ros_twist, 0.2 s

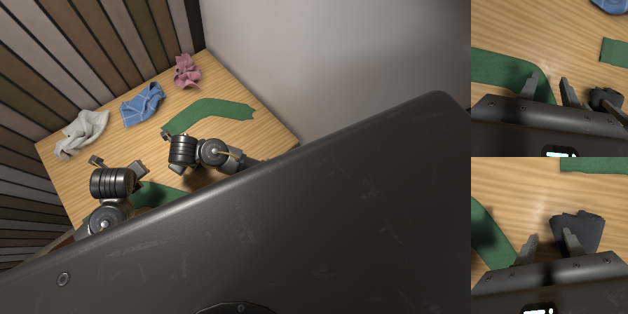R 418 32 873, 29 9 -95, 54 -84 8, 53. L 419 195 917, 42 4 -91, 29 -95 9, 42. Base. Head -24 68. Camera 102 -23 1572, 34 -15 -93, -41 -91 0

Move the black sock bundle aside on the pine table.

right_twist: {linear: {x: -0.016, y: -0.015, z: 0.056}, angular: {x: 0.10, y: -0.05, z: -0.09}}
right_gripper: {position: 0.056}
left_twist: {linear: {x: 0.000, y: 0.000, z: 0.000}, angular: {x: 0.00, y: 0.00, z: 0.00}}
left_gripper: {position: 0.042}
cmd_vel: {linear: {x: 0.000, y: 0.000}, angular: {z: 0.00}}
head: {pan: 0.00, tilt: 0.00}
